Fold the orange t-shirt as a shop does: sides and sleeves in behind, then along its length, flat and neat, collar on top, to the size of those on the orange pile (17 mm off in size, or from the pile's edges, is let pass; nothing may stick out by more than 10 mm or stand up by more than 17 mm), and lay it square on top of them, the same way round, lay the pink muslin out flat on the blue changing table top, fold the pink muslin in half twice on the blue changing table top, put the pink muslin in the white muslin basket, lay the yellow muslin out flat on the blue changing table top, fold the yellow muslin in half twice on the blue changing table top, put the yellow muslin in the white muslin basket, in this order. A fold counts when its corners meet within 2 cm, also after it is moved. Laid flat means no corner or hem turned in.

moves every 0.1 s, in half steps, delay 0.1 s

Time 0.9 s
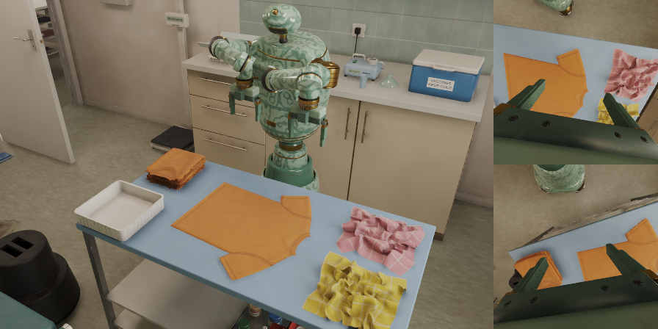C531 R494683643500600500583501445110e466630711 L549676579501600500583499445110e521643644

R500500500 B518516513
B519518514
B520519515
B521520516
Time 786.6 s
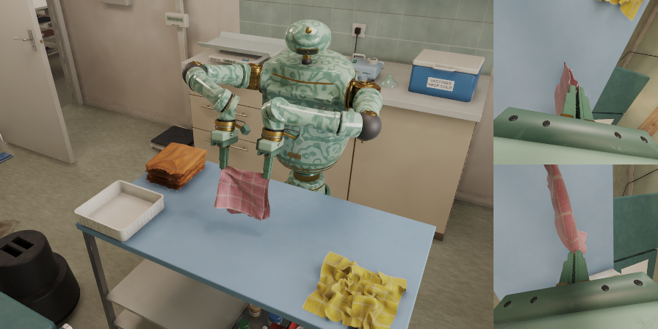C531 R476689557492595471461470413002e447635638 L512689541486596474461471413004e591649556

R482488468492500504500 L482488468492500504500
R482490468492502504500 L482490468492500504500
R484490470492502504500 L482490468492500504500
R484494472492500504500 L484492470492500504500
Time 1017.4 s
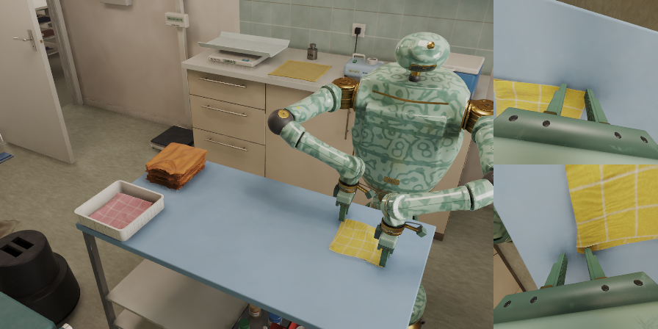C531 R584746563499600504457503410034e526664595 L607746507498600500452499412035e678675509

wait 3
R500494502
R500490502
R502484496
R504480492
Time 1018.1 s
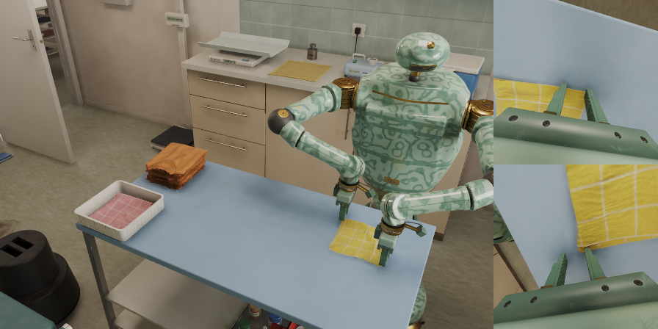C531 R584745564499600504458503410034e526664595 L607746507498600500452499412035e678675509

R508480486498504496500
R512488482498506492500
R514498480498506492500
R514506482496504494500
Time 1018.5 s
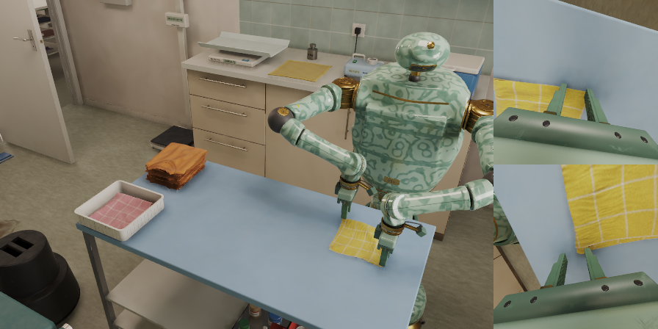C531 R585741561501600504456504410034e526662595 L607746507498600500452499412035e678675509

R510514488498502496500
R504516494
R502514498
R502510500
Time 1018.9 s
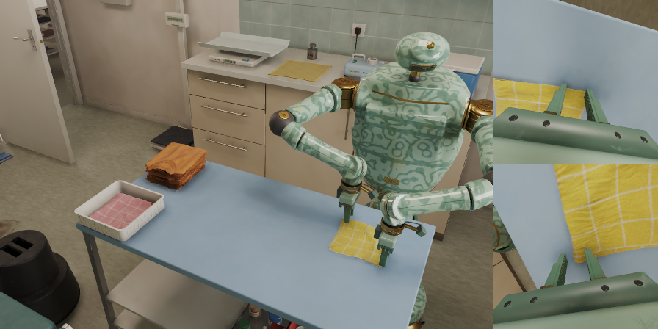C531 R587744558505600503454504411034e527665594 L607746507498600500452499412035e678675509

hold
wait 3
R500500500
R500502500
hold
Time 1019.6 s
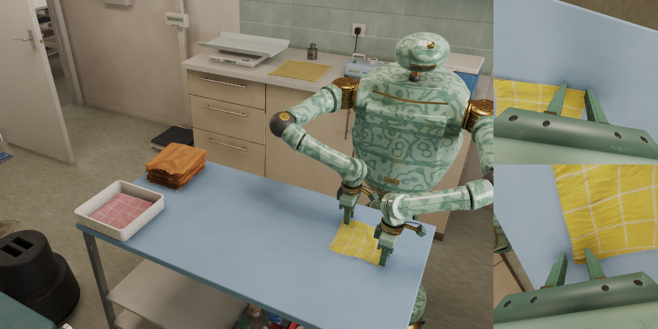C531 R588745558505600502454504411034e527666594 L607746507498600500452499412035e678675509

hold
R500502502
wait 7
R500502504
R502502508
R504500512
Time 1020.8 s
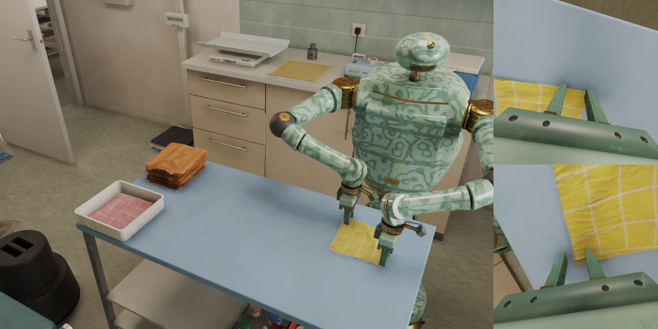C531 R588745558505600502454504411034e527666594 L607746507498600500452499412035e678675509

R504502514
R504502512
R504500510
hold
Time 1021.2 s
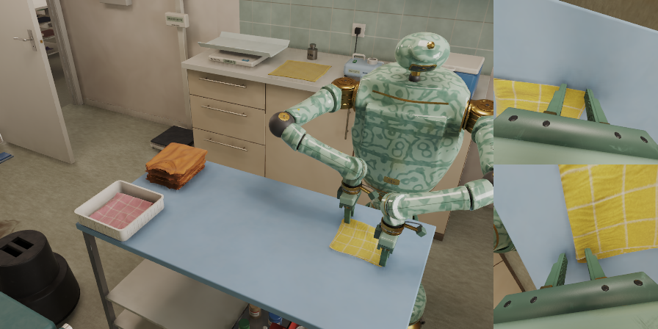C531 R588745560504600502454504411034e527666594 L607746507498600500452499412035e678675509

R502502504
hold
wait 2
R500498502 L502500504
R500494502 L502494504
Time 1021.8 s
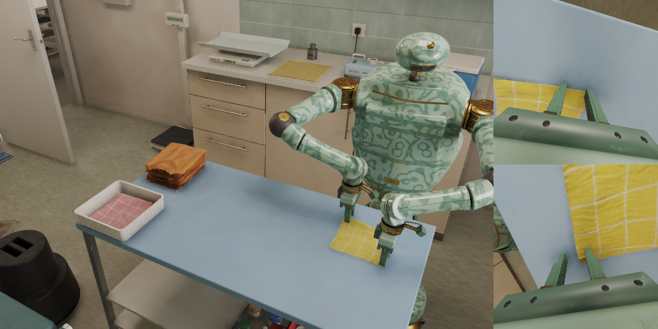C531 R589745561504600502454504411034e527666595 L607746507498600500452499412035e678675509

R500488502 L500486502
R500484500 L500476502
R500480500 L502468506
R500480502 L506466514
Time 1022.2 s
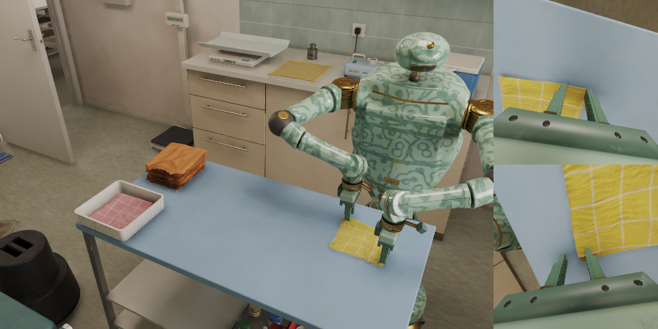C531 R588743561505600502454504411034e527665595 L607742507498600501452500412035e678673509

R500486502498500500500 L514470532
R498492502 L522478550
R498494502498502500500 L528486562
R498494502498502500500 L528492564502498500500
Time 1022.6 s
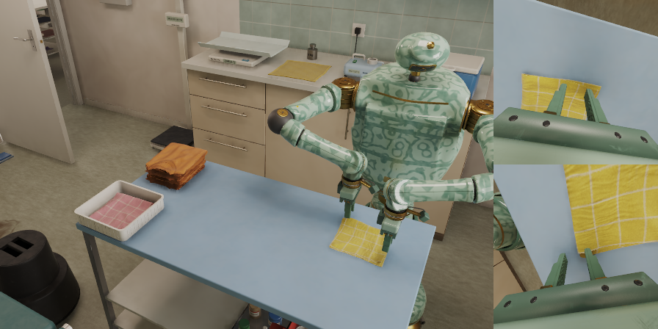C531 R588740561505600501454503411034e526663595 L610737515498600500452500412035e681670508

R498494500 L528498564
R500494502496500500500 L526500564
R500494502496502500500 L526502564
R498494502 L524504564
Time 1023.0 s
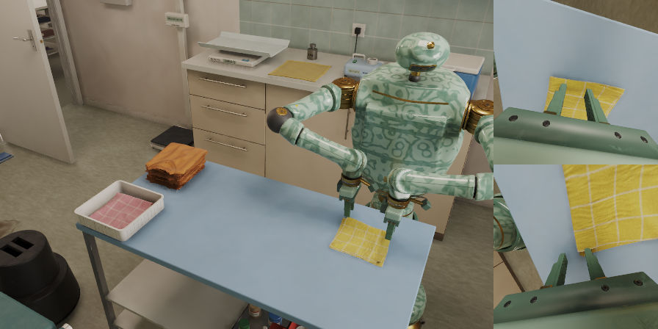C531 R588739561505600499453501412034e525663596 L616736529498600501453500412035e685671507

R498494502498500500500 L524508564
R500496502498500500500 L524512560
L516508536
L506502512
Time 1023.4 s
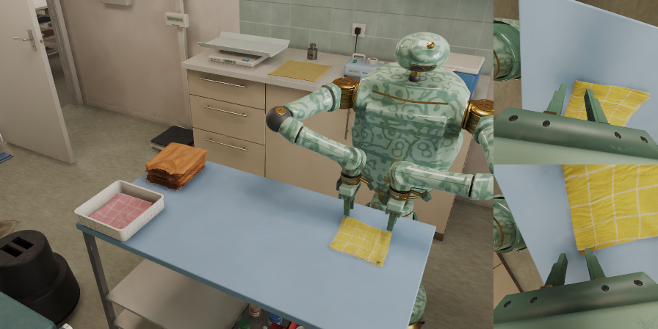C531 R588738562505600498453500412034e524662597 L620738541498600501453500412035e685674508

L500500502500500498500
hold
hold
hold
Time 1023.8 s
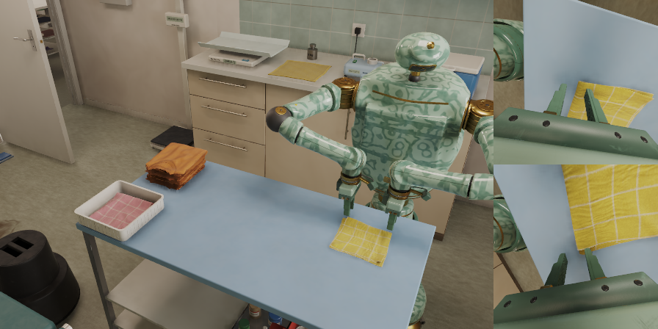C531 R588738562505600498452500412034e524662597 L621738542499600501453500412035e685675508

hold
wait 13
R500506498494498504500 L500508498496500504500
R500514496490498506500 L500516498490502506500
R500520496494498504500 L500520500
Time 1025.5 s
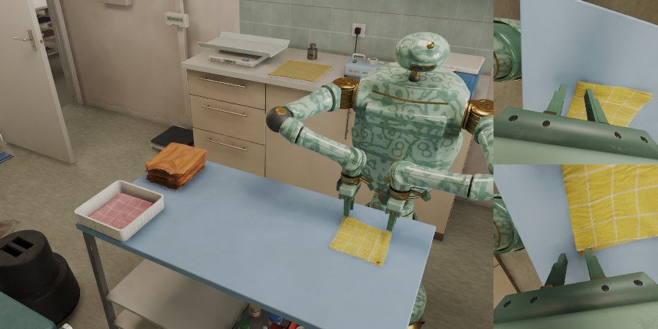C531 R588740561503600494453496412034e525663597 L621740541497600498453496412035e685675508

R498522498 L500520502
R498520498 L500518500
R500514500 L500516500
R502508502 L500510500
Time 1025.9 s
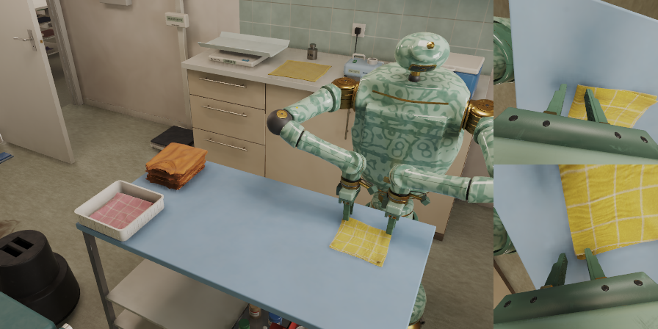C531 R587744561502600494454495411034e525665596 L620744541496600497452495412035e685678509

R500506502 L500506502
hold
L500500500
hold
hold
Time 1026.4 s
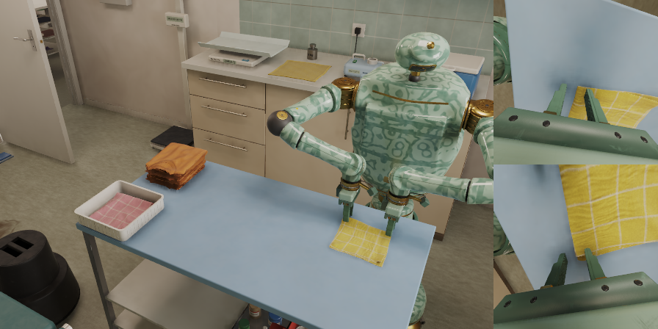C531 R587745561502600494454495411034e525666597 L620745541496600497452495412035e685678509

R500500500
R500502500 L502502500
L502504500
R502504500 L500504502
R500504500 L500504502
